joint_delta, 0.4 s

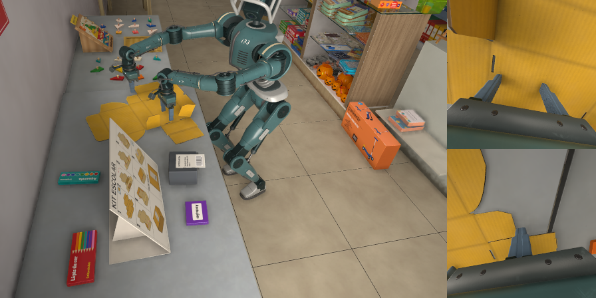R joints 85 16 -88 38 -92 86 -162, 633 -202 27, -1 2 -100, 6 -100 -2, 0. L joints 88 15 -98 71 90 -81 60, 536 57 15, 1 0 -100, 7 -100 0, 80. Torso joints 287. Base. Camera 987 1356 972, -40 -65 -65, -88 47 7

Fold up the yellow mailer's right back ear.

R482465495428496485465501 L484496492487493515493500 T499 B500500500
